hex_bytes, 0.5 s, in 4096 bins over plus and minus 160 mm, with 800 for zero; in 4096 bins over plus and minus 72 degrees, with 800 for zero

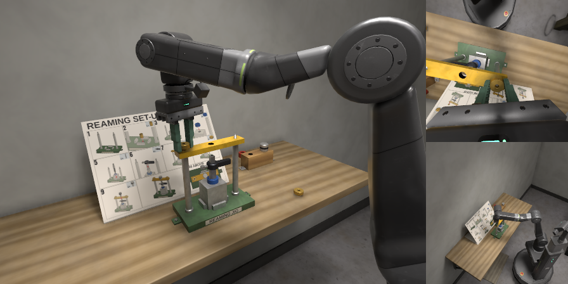R -83 211 555, 0 100 0, -68 0 -73, 29. Base. Camera 435, -1 35 94, 100 4 0

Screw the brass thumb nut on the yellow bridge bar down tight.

8017FA8037FB80ACF7FFC800800800
